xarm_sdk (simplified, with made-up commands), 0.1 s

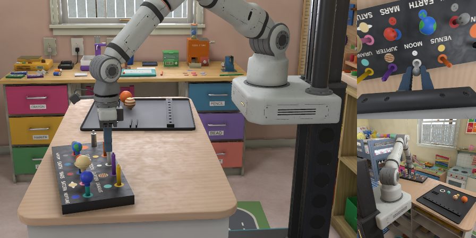R 614 346 84, 1 0 -100, 12 -99 0, 17. Base. Camera 527 1598 553, -9 -95 -30, -100 9 1
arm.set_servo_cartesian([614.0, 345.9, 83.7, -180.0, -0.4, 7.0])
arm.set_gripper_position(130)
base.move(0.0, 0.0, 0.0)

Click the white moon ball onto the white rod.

arm.set_servo_cartesian([612.3, 345.0, 83.0, -180.0, -0.1, 7.0])
arm.set_gripper_position(239)
base.move(-0.1, 0.0, 0.0)
